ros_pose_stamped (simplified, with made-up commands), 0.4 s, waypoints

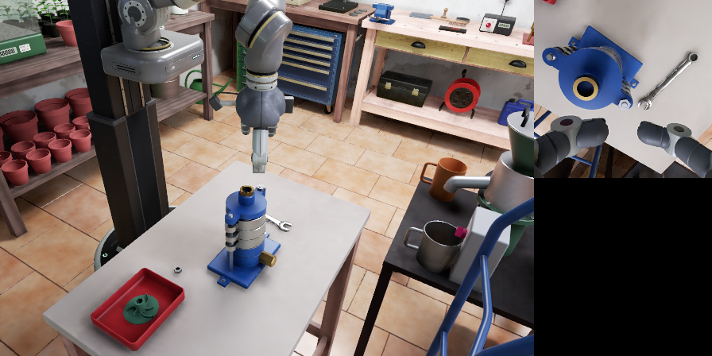R 590 -302 253, 0 -1 -100, -45 89 -1, 26, tips 0 -26 158, 30 123 158, 0 24 160, -30 121 161. Camera 889 -949 713, -32 75 -58, 90 42 5
pose: {position: {x: 0.5898, y: -0.3024, z: 0.2533}, orientation: {x: -0.230, y: 0.973, z: -0.004, w: 0.001}}
gripper: {position: 0.0265}
thumb: {thumb_x: 0.0000, thumb_y: -0.0260, thumb_z: 0.1578}
index: {index_x: 0.0303, index_y: 0.1234, index_z: 0.1582}
middle: {middle_x: 0.0000, middle_y: 0.0238, middle_z: 0.1600}
ring: {ring_x: -0.0303, ring_y: 0.1206, ring_z: 0.1606}

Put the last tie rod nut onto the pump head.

pose: {position: {x: 0.5615, y: -0.3399, z: 0.2850}, orientation: {x: -0.257, y: 0.966, z: 0.001, w: 0.000}}
gripper: {position: 0.0273}
thumb: {thumb_x: 0.0000, thumb_y: -0.0261, thumb_z: 0.1579}
index: {index_x: 0.0303, index_y: 0.1251, index_z: 0.1563}
middle: {middle_x: 0.0000, middle_y: 0.0237, middle_z: 0.1599}
ring: {ring_x: -0.0303, ring_y: 0.1253, ring_z: 0.1565}
